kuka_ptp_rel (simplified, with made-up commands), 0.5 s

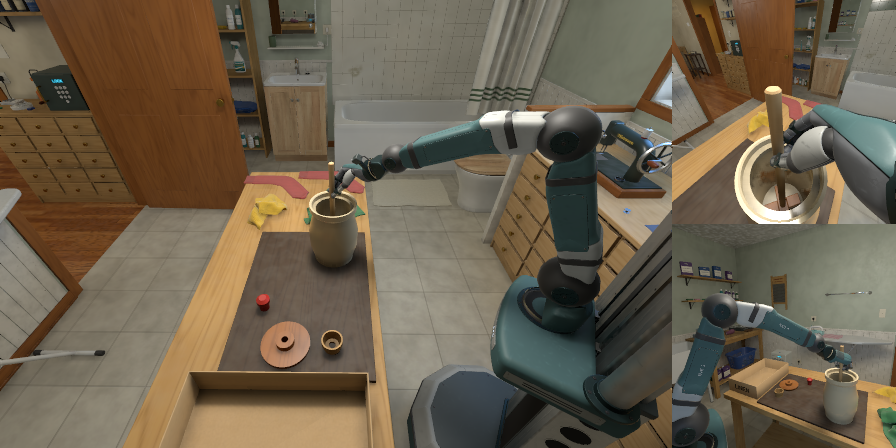R joints 3 16 104 9 56, 694 3 282, 44 48 -76, 71 -70 -3, 10, tips 14 38 125, 22 63 127, 4 62 126. Torso joints 575. Camera 248 675 799, 43 -65 -62, -84 -54 -1

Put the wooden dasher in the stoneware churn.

GRIP(14.9)
SET_thumb({thumb_x -0.4, thumb_y -16.8, thumb_z 4.0})
SET_index({index_x 0.9, index_y 10.9, index_z 1.5})
SET_middle({middle_x -0.5, middle_y 10.1, middle_z 2.4})
